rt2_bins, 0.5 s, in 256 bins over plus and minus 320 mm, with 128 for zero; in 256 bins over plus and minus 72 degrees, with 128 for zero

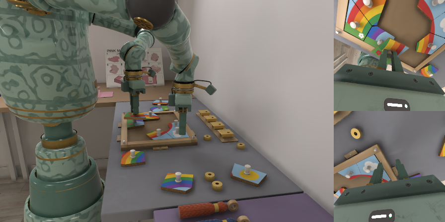R 428 -180 69, -2 -1 -100, -21 -98 1, 36. L 283 8 85, -1 1 -100, 32 -95 -1, 14. Base. Camera 266 -912 357, 15 95 -29, 99 -16 -1

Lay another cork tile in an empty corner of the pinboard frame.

0 158 82 128 128 128 132 173 130 86 123 128 128 150 255 128 128 128
